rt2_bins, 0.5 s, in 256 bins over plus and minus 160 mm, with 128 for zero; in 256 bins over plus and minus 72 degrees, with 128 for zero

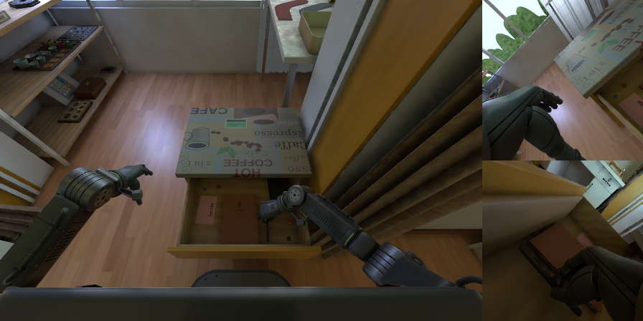R 379 -105 428, 0 0 -100, -10 100 0, 6, tips 13 28 105, 20 48 106, 5 45 106, -9 35 47, -18 34 43. L 399 296 670, 0 0 -100, -100 0 0, 81, tips 13 11 103, 18 -89 104, 3 -89 105, -10 -90 102, -24 -88 85. Base. Head 0 54. Camera 125 1 1193, 58 0 -81, 0 -100 0

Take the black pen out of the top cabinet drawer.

0 97 112 200 128 128 80 255 128 128 128 128 128 128 128 128 128 128 128 128 128 128 128 122 81 100 128 128 128 0 128 128 128 128 128 128 128 128 128 128 128 128 128 128 128 128 128 128 128 128
